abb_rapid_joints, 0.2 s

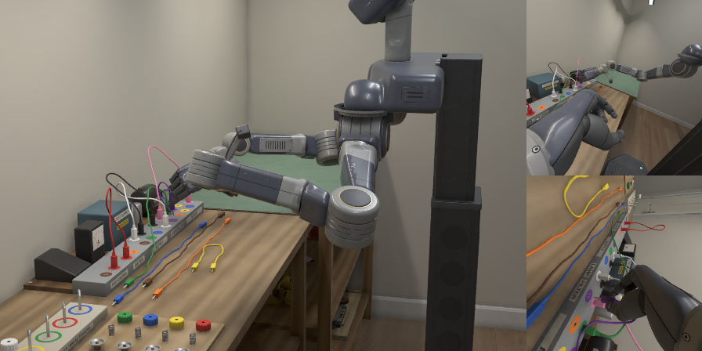R joints 44 59 -79 83 67 -38 -72, 642 -117 90, 74 -6 -67, 9 100 1, 1, tips 15 35 125, 17 55 126, 6 45 62, -10 43 55, -22 42 50. L joints 89 72 -80 97 143 -94 -20, 305 241 242, -56 -60 -56, -63 75 -17, 14, tips 15 -26 124, 15 -67 125, 7 -44 74, -10 -40 66, -21 -39 59. Torso joints 589. Base. Camera -114 1883 681, 24 -94 -24, -97 -24 0
T_ROB_R: MoveAbsJ [43.9,59.0,-79.4,82.7,66.5,-37.6,-71.5], vmax, fine, tool0;
T_ROB_R: g_MoveTo 0.8;
T_ROB_R: Set_thumb [15.1,34.6,124.6];
T_ROB_R: Set_index [16.8,55.2,126.2];
T_ROB_R: Set_middle [6.3,45.4,62.1];
T_ROB_R: Set_ring [-9.9,42.7,55.4];
T_ROB_R: Set_little [-22.0,41.8,50.4];
T_ROB_L: MoveAbsJ [89.3,71.9,-80.1,96.6,142.8,-94.1,-20.0], vmax, fine, tool0;
T_ROB_L: g_MoveTo 14.0;
T_ROB_L: Set_thumb [15.4,-26.3,124.4];
T_ROB_L: Set_index [15.4,-67.0,125.1];
T_ROB_L: Set_middle [6.7,-43.6,74.1];
T_ROB_L: Set_ring [-9.8,-39.8,66.1];
T_ROB_L: Set_little [-21.2,-39.3,59.4];
Set_torso [589.3];
Set_base [0.0,0.0,0.0];

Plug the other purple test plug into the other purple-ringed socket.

T_ROB_R: MoveAbsJ [43.8,58.6,-79.7,82.5,65.5,-37.3,-71.2], vmax, fine, tool0;
T_ROB_R: g_MoveTo 0.0;
T_ROB_R: Set_thumb [17.1,50.7,119.5];
T_ROB_R: Set_index [19.2,39.0,120.1];
T_ROB_R: Set_middle [6.3,44.6,62.5];
T_ROB_R: Set_ring [-10.2,42.5,55.6];
T_ROB_R: Set_little [-21.6,41.8,50.4];
T_ROB_L: g_MoveTo 13.4;
T_ROB_L: Set_thumb [15.5,-26.9,124.3];
T_ROB_L: Set_index [15.3,-67.2,125.1];
T_ROB_L: Set_middle [6.6,-43.9,73.5];
T_ROB_L: Set_ring [-9.9,-39.9,65.6];
T_ROB_L: Set_little [-20.6,-39.3,58.6];
